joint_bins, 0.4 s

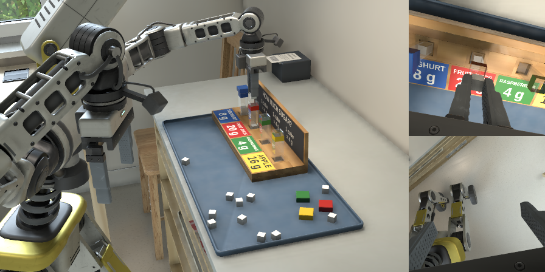R joints 157 69 -111 119 133 -115 55, 260 -292 1177, 0 0 -100, 0 -100 0, 110. L joints 85 80 -71 86 88 -103 29, 404 499 996, 0 0 -100, 38 -92 0, 15. Torso joints 386. Base. Camera 548 -1032 1624, -17 88 -45, 99 16 -6

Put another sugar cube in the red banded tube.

127 130 127 130 127 129 128 255 122 129 121 130 128 141 129 70 131 128 128 128
